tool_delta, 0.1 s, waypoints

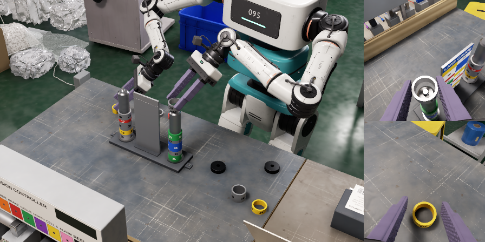R -243 1142 1583, -70 71 -7, -9 1 100, 62. L -16 931 1295, -64 70 -30, -42 0 91, 45. Base. Camera 1187, 0 62 79, 100 -1 0

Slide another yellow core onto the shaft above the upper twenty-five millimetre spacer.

R499500500500500500500 L500500500500499500494 B500500500
